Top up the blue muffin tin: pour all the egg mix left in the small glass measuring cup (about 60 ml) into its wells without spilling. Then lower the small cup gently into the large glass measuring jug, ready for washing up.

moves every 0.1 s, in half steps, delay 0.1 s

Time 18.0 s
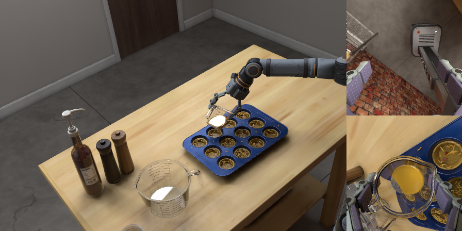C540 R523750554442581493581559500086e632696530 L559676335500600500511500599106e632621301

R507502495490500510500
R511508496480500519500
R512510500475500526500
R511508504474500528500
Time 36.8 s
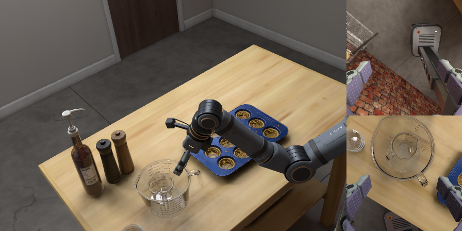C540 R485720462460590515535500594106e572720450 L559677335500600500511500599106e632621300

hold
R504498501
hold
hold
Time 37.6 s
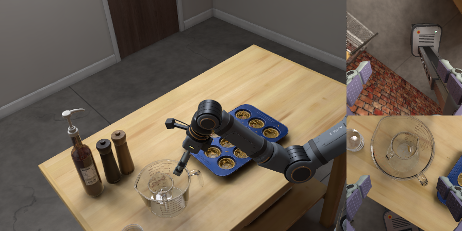C540 R485720462460591515535500594106e571720450 L558677335500600500511500599106e633621300

hold
hold
hold
hold
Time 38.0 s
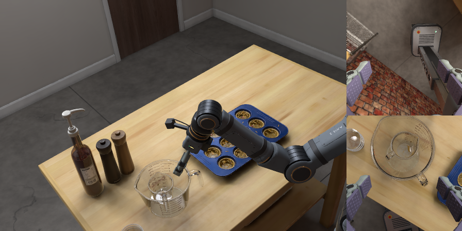C540 R486720462460591515535500594106e571720450 L559677335500600500511500599106e633621300

hold
hold
hold
hold
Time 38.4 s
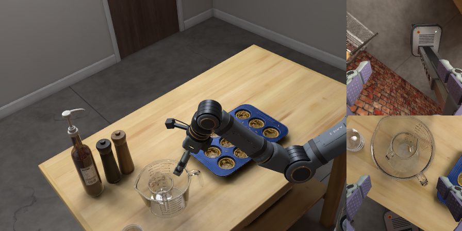C540 R486720462460591515535500594106e571720450 L559677335500600500511500599106e633621300

done
